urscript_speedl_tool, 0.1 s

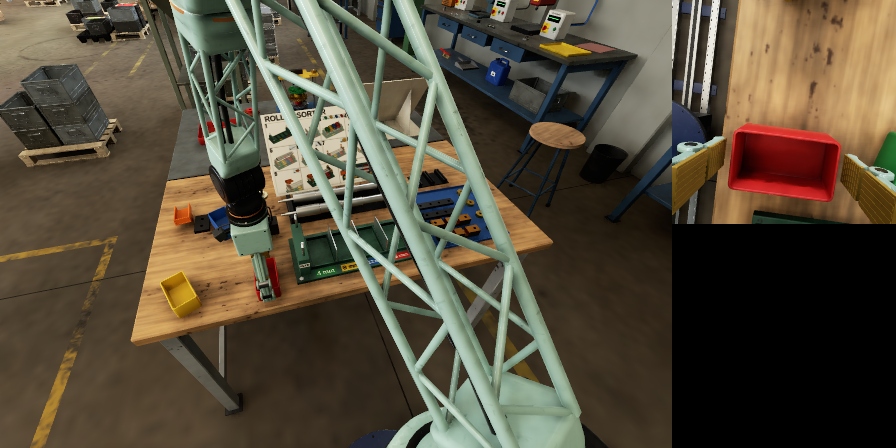R -199 696 490, 1 100 0, -26 1 96, 134. Base. Head -15 45. Camera 738, 0 71 71, 100 0 0

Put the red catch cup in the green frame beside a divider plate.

speedl(in_tool([0.000, 0.000, 0.000, 0.00, 0.00, 0.00]), a=5)
rq_move(111)
set_base([0.000, 0.000, 0.00])
set_head([0.00, 0.00])
